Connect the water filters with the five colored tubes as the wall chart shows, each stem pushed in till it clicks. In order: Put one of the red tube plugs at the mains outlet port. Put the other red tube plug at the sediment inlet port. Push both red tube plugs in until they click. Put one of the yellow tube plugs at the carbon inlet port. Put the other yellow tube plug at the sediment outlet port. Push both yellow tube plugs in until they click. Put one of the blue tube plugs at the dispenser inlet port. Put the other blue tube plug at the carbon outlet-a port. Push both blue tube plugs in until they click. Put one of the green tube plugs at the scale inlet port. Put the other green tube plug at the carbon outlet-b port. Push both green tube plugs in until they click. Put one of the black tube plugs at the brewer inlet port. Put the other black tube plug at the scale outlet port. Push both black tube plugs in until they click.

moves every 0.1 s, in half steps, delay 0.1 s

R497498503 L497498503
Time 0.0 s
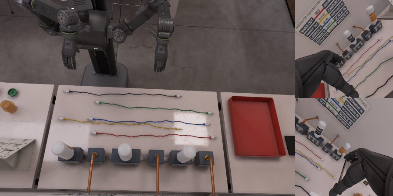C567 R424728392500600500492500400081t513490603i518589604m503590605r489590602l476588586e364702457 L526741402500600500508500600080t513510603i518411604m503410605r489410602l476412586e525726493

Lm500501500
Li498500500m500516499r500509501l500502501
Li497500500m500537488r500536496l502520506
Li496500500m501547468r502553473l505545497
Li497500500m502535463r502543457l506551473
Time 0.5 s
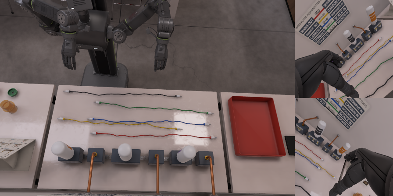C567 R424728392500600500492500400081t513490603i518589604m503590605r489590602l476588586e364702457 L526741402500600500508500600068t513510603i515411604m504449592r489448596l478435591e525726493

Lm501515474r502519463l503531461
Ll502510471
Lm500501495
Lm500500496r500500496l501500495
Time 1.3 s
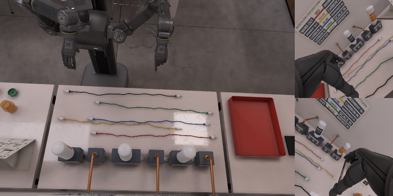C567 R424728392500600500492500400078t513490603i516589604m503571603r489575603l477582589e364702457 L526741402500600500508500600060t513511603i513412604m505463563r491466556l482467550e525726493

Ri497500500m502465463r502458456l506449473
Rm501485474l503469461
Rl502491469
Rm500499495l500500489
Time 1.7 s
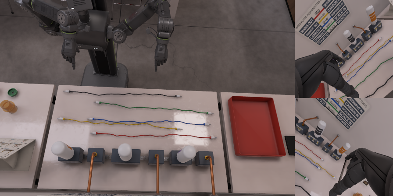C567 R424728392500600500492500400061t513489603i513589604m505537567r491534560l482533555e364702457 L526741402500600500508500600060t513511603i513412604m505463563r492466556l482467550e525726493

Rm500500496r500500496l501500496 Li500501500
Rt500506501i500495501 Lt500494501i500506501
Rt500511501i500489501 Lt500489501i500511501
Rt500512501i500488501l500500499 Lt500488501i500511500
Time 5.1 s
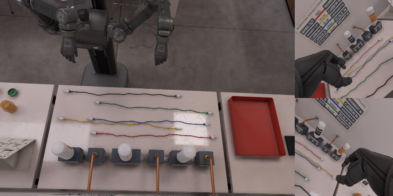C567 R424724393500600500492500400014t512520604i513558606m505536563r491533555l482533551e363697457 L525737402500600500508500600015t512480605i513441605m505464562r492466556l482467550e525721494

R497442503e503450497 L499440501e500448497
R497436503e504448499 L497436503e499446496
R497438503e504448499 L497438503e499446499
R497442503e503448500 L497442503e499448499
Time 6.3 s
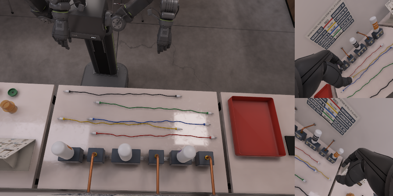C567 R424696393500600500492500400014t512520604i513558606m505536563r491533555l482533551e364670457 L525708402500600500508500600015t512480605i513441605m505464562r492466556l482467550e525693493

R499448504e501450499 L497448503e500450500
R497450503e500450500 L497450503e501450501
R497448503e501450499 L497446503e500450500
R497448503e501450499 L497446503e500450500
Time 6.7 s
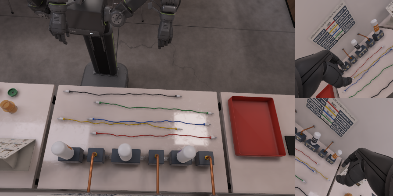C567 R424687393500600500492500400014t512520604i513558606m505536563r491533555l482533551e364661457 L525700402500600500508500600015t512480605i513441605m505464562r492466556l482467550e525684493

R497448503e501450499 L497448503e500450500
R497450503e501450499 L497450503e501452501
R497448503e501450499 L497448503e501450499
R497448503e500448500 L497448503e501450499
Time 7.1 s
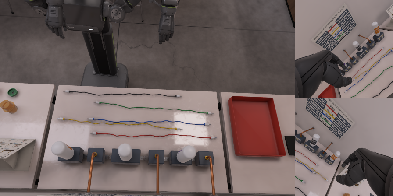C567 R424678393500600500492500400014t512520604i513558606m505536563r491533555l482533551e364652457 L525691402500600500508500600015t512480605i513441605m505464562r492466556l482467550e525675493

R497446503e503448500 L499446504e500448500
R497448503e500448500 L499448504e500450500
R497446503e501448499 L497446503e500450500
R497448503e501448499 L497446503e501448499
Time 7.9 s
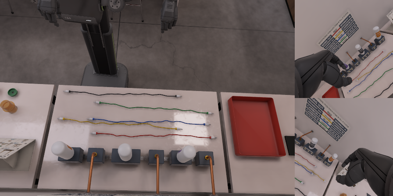C567 R424660393500600500492500400014t512520604i513558606m505536563r491533555l482533551e363633457 L525673402500600500508500600015t512480605i513441605m505464562r492466556l482467550e525657493

hold
hold
hold
hold
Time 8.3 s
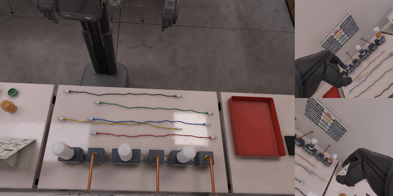C567 R424659393500600500492500400014t512520604i513558606m505536563r491533555l482533551e363632457 L525671402500600500508500600015t512480605i513441605m505464562r492466556l482467550e525656493

R497498503
hold
R497498503 L499498504
L501506499501498499500
L511524486503496497500e511506486
L522552469506492494500e522514471
L535584450508490491500e533526454
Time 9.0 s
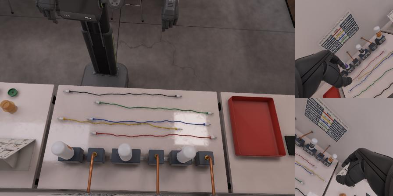C567 R424659393500600500492500400014t512520604i513558606m505536563r491533555l482533551e363632457 L527674401501600501506499600015t512480605i513441605m505464562r492466556l482467550e527657491

L544616434511488486500e542536440
L547648423512488481500e549550427
L543680419511488480500e551566419
L534708419510492479500e553586414
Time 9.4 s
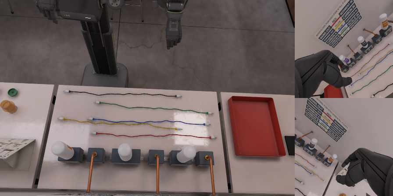C567 R424659393500600500492500400014t512520604i513558606m505536563r491533555l482533551e363632457 L535696389508599509499491600015t512480605i513441605m505464562r492466556l482467550e535665479

L519730426505498477500e551606416
L502744438500504477500e546624422
L484748454495510479500e537638433
L473742468491514480500
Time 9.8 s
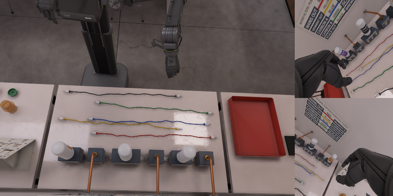C567 R424659392500600500492500400014t512520604i513558606m505536563r491533555l482533551e363632457 L539736375521597513496487599015t512480605i513441605m505464562r492466556l482467550e543685465

L472730483490516479500
L476712496488514478500
L485692510487512473500e491652497
L492672523487510470500e482644513
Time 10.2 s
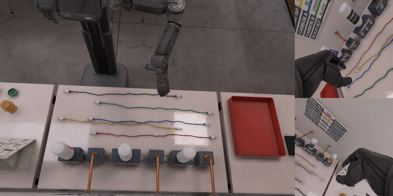C567 R424659393500600500492500400014t512520604i513558606m505536563r491533555l482533551e363632457 L536776372534594507503492600015t512480605i513441605m505464562r492466556l482467550e545713460

L496654533488508469500e475634526
L496636541490504470500e468624533
L491618544491504472500e464608537
L488598547493504476500e464592537
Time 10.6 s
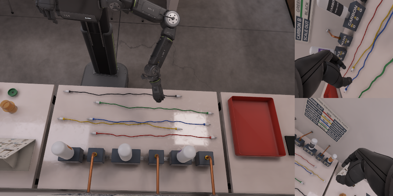C567 R424659393500600500492500400014t512520604i513558606m505536563r491533555l482533551e363632457 L536803377550587499506497600015t512480605i513441605m505464562r492466556l482467550e540735465

L485580544493504479500
L486560537494502483500
L489540528496502487500
L493522518
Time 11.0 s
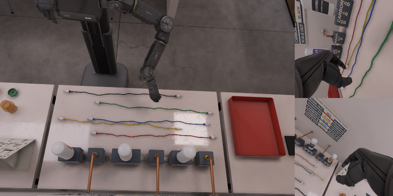C567 R424659393500600500492500400014t512520604i513558606m505536563r491533555l482533551e363632457 L534817383560580495508500600015t512480605i513441605m505464562r492466556l482467550e535746471

L496510510
hold
hold
hold
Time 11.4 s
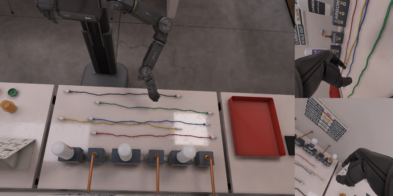C567 R424659393500600500492500400014t512520604i513558606m505536563r491533555l482533551e363632457 L534819385561579495509500600015t512480605i513441605m505464562r492466556l482467550e534747471

hold
R499500504500500497500
R506504500501498493500
R516510496505498486500
R527518490510496476500
R539526485514496463500
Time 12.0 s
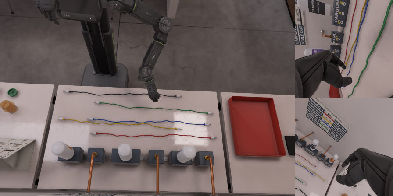C567 R426660392505600502493503400014t512520604i513558606m505536563r491533555l482533551e363633455 L534819385561579494509500600015t512480605i513441605m505464562r492466556l482467550e534747471

R551530482518496450500e474524444
R561530484523498439500e468532433
R569526484530500429500e464542423
R572520481539504417500e461554417
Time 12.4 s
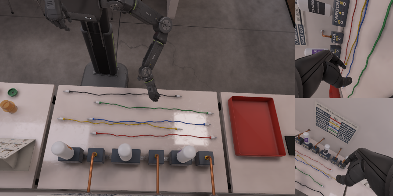C567 R437665389534593514498516401014t512520604i513558606m505536563r491533555l482533551e358638444 L534819385561579495509500600015t512480605i513441605m505464562r492466556l482467550e534747471

R572510478548510407500e458568411
R563498470560516399500e454582407
R550490460568522393500e449598406
R535492450578526392500e449614409
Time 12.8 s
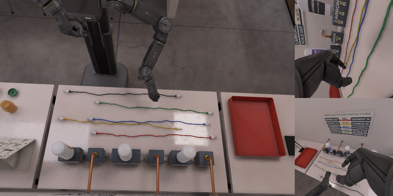C567 R452665385578553533508544410014t512520604i513558606m505536563r491533555l482533551e350651428 L534819385561579494509500600015t512480605i513441605m505464562r492466556l482467550e534746471

R522508446586526394500e454630413
R512536448592526400500e458644420
R511572463596522410500e467658428
R513604487598518420500e475674439
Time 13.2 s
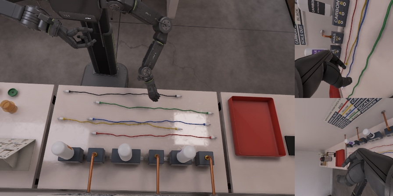C567 R457666375594480527533572439015t512520604i513558606m505536563r491533555l482533551e343674414 L534819385561579495509500600015t512480605i513441605m505464562r492466556l482467550e534746471

R516624513600514427500
R515624534598512431500
R510610544597508432500
R505590544594506432500e524700507
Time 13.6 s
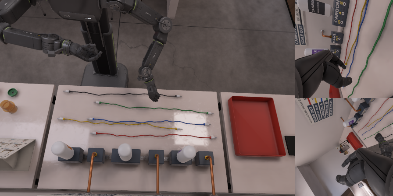C567 R459685375575435492563575481015t512520604i513558606m505536563r491533555l482533551e342706408 L534819385561579495509500600015t512480605i513441605m505464562r492466556l482467550e534746471

R496570533590506431500
R483556517588508430500
R466556500588510427500e546686570
R447566482590514425500e544674590
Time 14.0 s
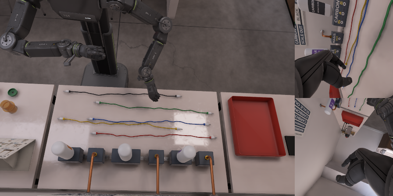C567 R458697378544426449589544512015t512520604i513558606m505536563r491533555l482533551e348739415 L534819385561579495509500600015t512480605i513441605m505464562r492466556l482467550e534746471

R429584470591518427500e540660608
R418604464590520428500e537646623
R406624464587524431500e533630635
R398642467583528433500e531610642
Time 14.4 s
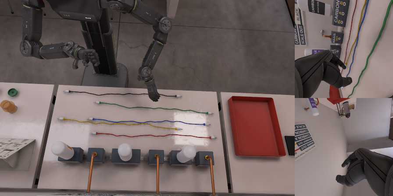C567 R445714371510455411599494514015t512520604i513558606m505536563r491533555l482533551e353765434 L534819385561579495509500600015t512480605i513441605m505464562r492466556l482467550e534746471

R381660470583536435500e527590647
R358680473583548438500e520570645
R326706481586562441500e512554643
R295728498588576447500e502538636
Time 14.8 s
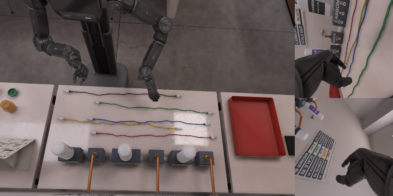C567 R422744365480506402589458479015t512520604i513558606m505536563r491533555l482533551e355778459 L534819385561579495509500600015t512480605i513441605m505464562r492466556l482467550e534747471

R268742528589588452500e493524627
R256738564586594461500e486512615
R264718596577596469500e484504602
R288684617566590478500e483498586
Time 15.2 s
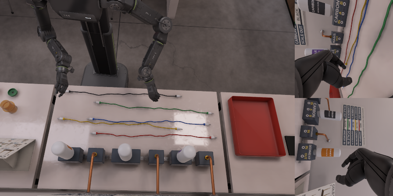C567 R381788371448560440550465421015t512520604i513558606m505536563r491533555l482533551e352781480 L534819385561579495509500600015t512480605i513441605m505464562r492466556l482467550e534747471

R321646624555580484500e484494571
R354610618544568490500e488492555
R388578600534554494500e491494541
R423550576524540498500e495496528
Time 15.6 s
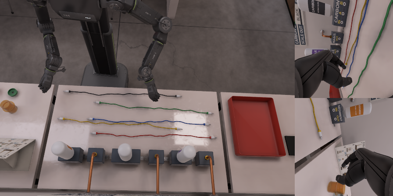C567 R350814393439578489506491401015t512520604i513558606m505536563r491533555l482533551e349780492 L534819385561579495509500600015t512480605i513441605m505464562r492466556l482467550e534747471

R454528547514524500500
R478512523
R492502509503504500500
hold
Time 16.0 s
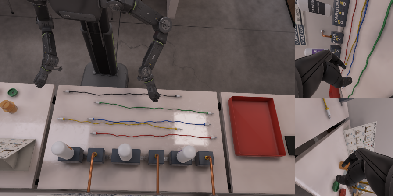C567 R342819401439579504492499400015t512520604i513558606m505536563r491533555l482533551e348779494 L534819385561579495509500600015t512480605i513441605m505464562r492466556l482467550e534747471

hold
hold
B501502500
B505508501
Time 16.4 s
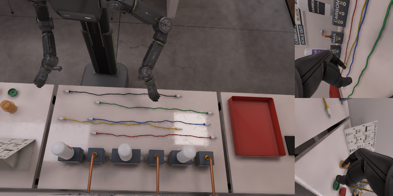C567 R342819401439579505492500400015t512520604i513558606m505536563r491533555l482533551e348779494 L534819385561579494509500600015t512480605i513441605m505464562r492466556l482467550e534747471

B511515502
B517523503
B521530503
B526537504
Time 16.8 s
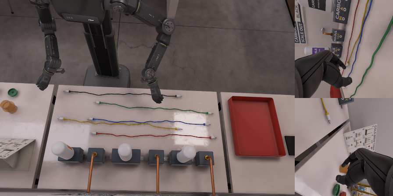C567 R351819394439579504492500400015t512520604i513558606m505536563r491533555l482533551e357779486 L543819379561579495508500600015t512480605i513441605m505464562r492466556l482467550e543747465

B530542505
B533547505
B536551505
B538555506
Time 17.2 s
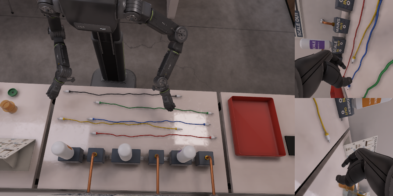C567 R372819377439579504494500400015t512520604i513558606m505536563r491533555l482533551e376779470 L564819365561579496506500600015t512480605i513441605m505464562r492466556l482467550e562747451

B540557507
B540558507
B540557506
B539556506
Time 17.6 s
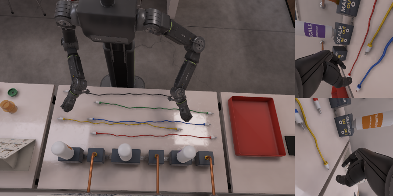C567 R398819357438579503496500400015t512520604i513558606m505536563r491533555l482533551e399779450 L590819349561579497504500600015t512480605i513441605m505464562r492466556l482467550e586747435

B538554506
B536550506
R497500503 B533546505
B529541504
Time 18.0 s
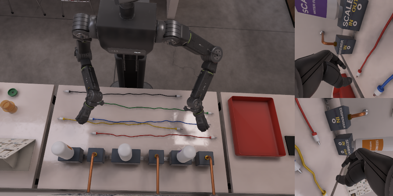C567 R421819340438579501498500400015t512520604i513558606m505536563r491533555l482533551e421779433 L613819334561579498503500600015t512480605i513441605m505464562r492466556l482467550e608747421

B524535504
B520528503
B515521502
B509513502
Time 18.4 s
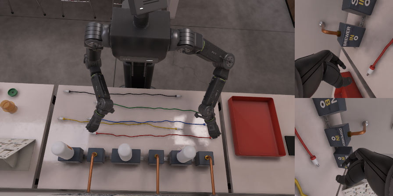C567 R434819330438579501498500400015t512520604i513558606m505536563r491533555l482533551e433779423 L626819326561579499502500600015t512480605i513441605m505464562r492466556l482467550e620746413

B504506501
hold
hold
hold
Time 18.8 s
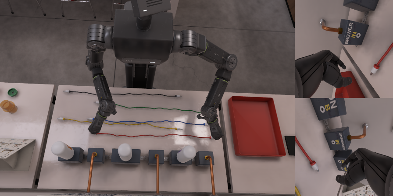C567 R435819329439579501499500400015t512520604i513558606m505536563r491533555l482533551e435779422 L628819326561579499502500600015t512480605i513441605m505464562r492466556l482467550e622747412

hold
hold
hold
hold
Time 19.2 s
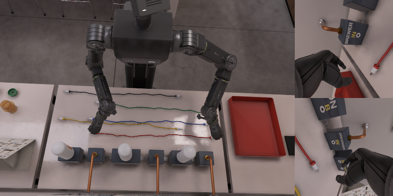C567 R436819329438579501499500400015t512520604i513558606m505536563r491533555l482533551e435779422 L628819326561579499502500600015t512480605i513441605m505464562r492466556l482467550e622747412

hold
R497522503 L497520503
R497548500500498500500 L499546504
R497580500 L500578506500498500500
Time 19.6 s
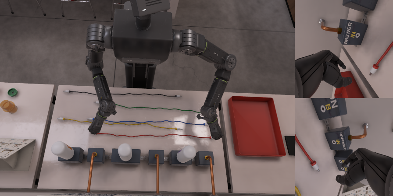C567 R435822329438579501499500400015t512520604i513558606m505536563r491533555l482533551e435779422 L628823326561579499502500600015t512480605i513441605m505464562r492466556l482467550e620749412

R496598499 L499594507
R497598500499498499500 L499596507
R497586500 L497584506
R499564501 L497562506
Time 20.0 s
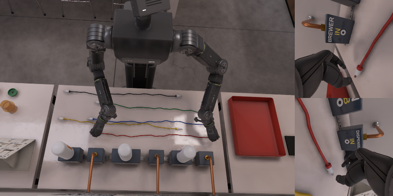C567 R435839328438579500500500400015t512520604i513558606m505536563r491533555l482533551e438780419 L628839327561579500501500600015t512480605i513441605m505464562r492466556l482467550e611760410

R500542503 L497542506
R500522503500498500500 L497520503
hold
hold
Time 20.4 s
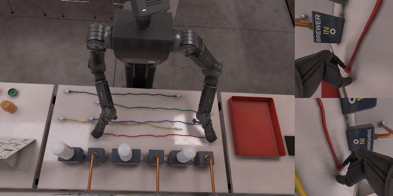C567 R435845328438579499501500400015t512520604i512558605m505536563r491533555l482533551e439781418 L628844327561579499501500600015t512480605i513441605m505464562r492466556l482467550e608763409

Ri500501500
Lt501500500
Rt501502501i501497500 Lt501496500i500502500
R497498503t501504500i501495500 L500496500t501494500i500505500
R497494503t501505500 L503494500
Rt501506500i501494500 Lt500495500i500505500
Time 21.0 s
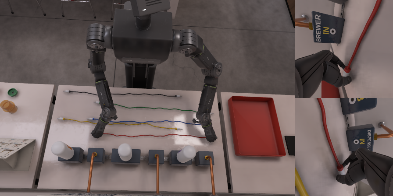C567 R435844329438579499501500400010t512523604i513555606m505536563r491533555l482533551e439781418 L628844327561579499501500600009t513475605i513445605m505464562r492466556l482467550e608763409

Ri500495500 Lt500495500i500505500
Rt500504500i500495500 L499496501t500495500i501505500
Rt500501499i500498499 Lt500499499i500502499
Rt501506498i501494498m500500498l500500499 Lt501494498i501506498m500500499r500500499l500500499
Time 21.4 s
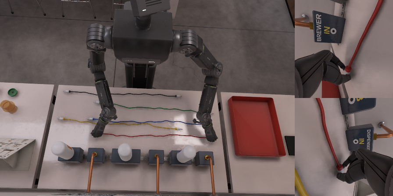C567 R435844329438579499501500400006t513526605i513552606m505536563r491533555l482533551e439781418 L628844327561579499501500600005t512473605i513447606m505464562r492466556l482467550e608762409

Rt501510497i502491497m500500497r500500497l501500498 Lt501491497i501509497m500500497r500500497l500500498
Ri501491497
Rm500500497l501500498 Lt501491497m500500497l501500498
Rm500500497r500500498l501500498 Lm500500497r500500498l501500498
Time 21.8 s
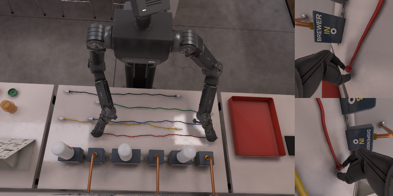C567 R435844329438579499501500400004t513527604i513551605m505537560r492533553l482533548e439781418 L628844327561579499501500600004t513472604i513448605m506463559r492466553l482467548e608762409

Rr500500498 Lr500500498
Rm500500497r500500498l500500498 Lm500500497r500500498l500500498
hold
Rm500500497r500500498l500500498 Lm500500497r500500498l500500498
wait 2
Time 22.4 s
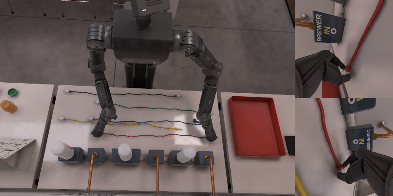C567 R435844329438579499501500400004t513527604i513551605m505537554r492533549l482533545e439781418 L628844327561579499501500600004t513472604i513448605m506463554r492467549l482467545e608762409

Rt500509497m500501498r500501499l500501499 Lm500499499r500499498l500499499
hold
hold
R499486501500494500500 L500476503499506499500
R500474503500486500500r500501499l500501499 L496456504499512499500
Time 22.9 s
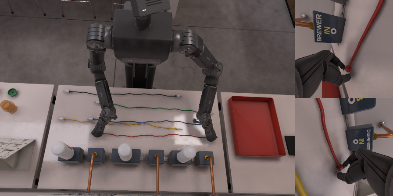C567 R435844329438579499501500400005t512527604i513551605m505538553r492534549l482534544e438780418 L628844327561579499501500600004t513472604i513448605m506462553r492466548l482466544e609762410

R499466504500474500500 L480440503500526500500m500500499r499499499l500499499
R499466504499464499500 L459442505500536500500e550444518
R497466506499456499500 L429458507500544500500
R496466504500454500500r500501499 L407474507500546500500
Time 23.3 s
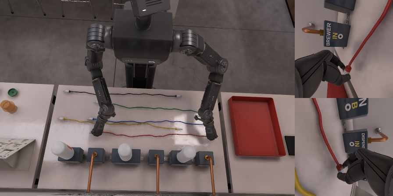C567 R435838329439579489517500402005t512527604i513551605m505538553r492535548l482535543e429778423 L624834327561579489517500599004t513472604i513448605m506462552r491465547l482465543e617754413

R489470506500454500500e405460508 L391488506500548500500
R482474504500454500500e402454500 L387490504500548500500
R473482505501452499500 L387492504500548500500
R469486503501452499500 L388492506501548501500
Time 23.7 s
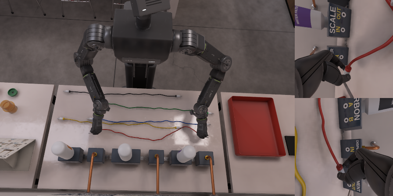C567 R434833329444578472544500410005t512527604i513551605m505538553r492536547l482535543e413770423 L605832327556578472544500590004t513472604i513448605m506462552r491465547l482465543e618752414

R465486502500452497500 L388494506501548501500
R462486502499454499500 L390492504500548503500
R462486502499454499500 L390492504499548501500
R462488502500454500500 L390492504499548501500
